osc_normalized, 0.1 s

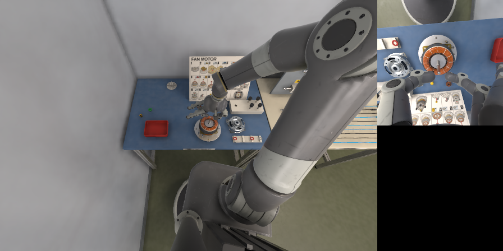R 452 142 169, 0 5 -100, -8 100 5, 20, tips 0 -23 158, 30 124 157, 0 21 160, -30 125 157. Base. Camera 3 170 873, 46 10 -88, 21 -98 0

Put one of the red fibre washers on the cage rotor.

[0.001, -0.003, 0.019, 0.000, 0.000, -0.062, 0.68, 0.000, -0.007, 0.000, 0.000, 0.000, 0.000, 0.000, 0.008, 0.001, 0.000, 0.000, 0.000, 0.000, 0.000, 0.000]
